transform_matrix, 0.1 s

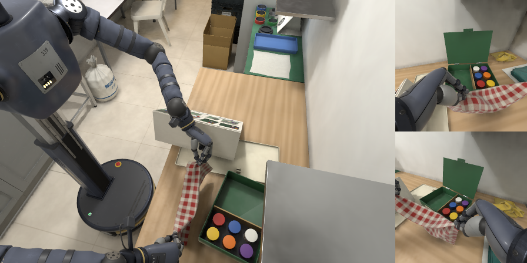R 621 -293 237, -3 54 -84, 99 13 4, 0, tips 16 43 124, 25 47 125, 6 49 126, -11 43 56, -22 42 51. L 623 -11 237, 9 -56 -82, -99 -10 -4, 0, tips 12 -39 125, 26 -46 124, 7 -52 126, -10 -43 56, -22 -42 51. Base. Camera 735 -415 1002, -17 57 -81, 96 29 0
right matrix: -0.131 0.991 -0.035 0.621 0.835 0.129 0.535 -0.293 0.535 0.041 -0.844 0.237; gripper: 0.000; thumb: 0.016 0.043 0.124; index: 0.025 0.047 0.125; middle: 0.006 0.049 0.126; ring: -0.011 0.043 0.056; little: -0.022 0.042 0.051
left matrix: 0.061 -0.994 0.093 0.623 -0.823 -0.103 -0.558 -0.011 0.565 -0.043 -0.824 0.237; gripper: 0.000; thumb: 0.012 -0.039 0.125; index: 0.026 -0.046 0.124; middle: 0.007 -0.052 0.126; ring: -0.010 -0.043 0.056; little: -0.022 -0.042 0.051
base: 0.000 0.000 0.000

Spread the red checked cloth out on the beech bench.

right matrix: -0.186 0.982 -0.042 0.599 0.864 0.184 0.468 -0.296 0.467 0.051 -0.883 0.205; thumb: 0.018 0.070 0.111; index: 0.019 0.034 0.119; middle: 0.004 0.034 0.118; little: -0.021 0.041 0.051
left matrix: 0.023 -0.997 0.072 0.600 -0.869 -0.055 -0.492 -0.013 0.495 -0.051 -0.868 0.204; thumb: 0.018 -0.072 0.110; index: 0.019 -0.034 0.119; middle: 0.005 -0.036 0.117; little: -0.021 -0.041 0.051
